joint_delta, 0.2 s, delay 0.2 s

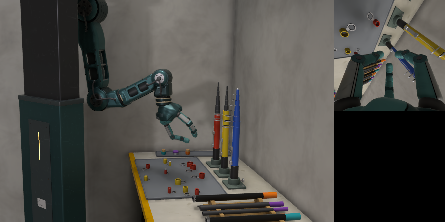R joints 68 0 117 -3 -113 -18, 244 -358 183, 40 -57 -72, 49 -53 69, 31, tips 0 -23 153, 21 12 152, -21 12 152. Torso joints 734. Base. Camera -1062 -1232 548, 79 59 -17, 61 -80 1

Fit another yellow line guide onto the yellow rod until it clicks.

R493569335274513072501t500500500i500500500m501500500 B500500500
